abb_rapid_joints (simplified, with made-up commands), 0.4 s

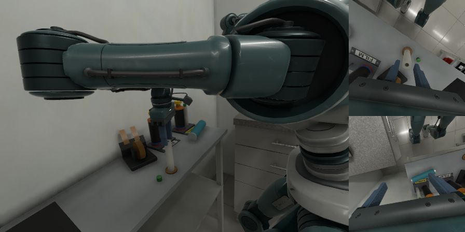R joints -6 120 30 127 -53 88 -133, 304 -284 317, 0 0 -100, 0 100 0, 110. L joints 99 42 -104 121 -89 79 -83, 372 138 133, 0 -1 -100, -33 94 -1, 37. Torso joints 407. Base. Camera 15 519 385, 60 -74 -31, -79 -60 -11
T_ROB_R: MoveAbsJ [-6.5,120.3,30.3,127.3,-53.0,87.9,-133.4], v10, fine, tool0;
T_ROB_R: g_MoveTo 110.0;
T_ROB_L: MoveAbsJ [98.8,42.3,-104.2,121.2,-88.8,79.3,-82.8], v10, fine, tool0;
T_ROB_L: g_MoveTo 37.0;
Set_torso [407.0];
Set_base [0.0,0.0,0.0];

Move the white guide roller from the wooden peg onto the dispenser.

T_ROB_L: MoveAbsJ [95.9,41.8,-105.9,120.7,-92.6,77.1,-82.3], v80, fine, tool0;
Set_base [-0.1,0.1,0.0];
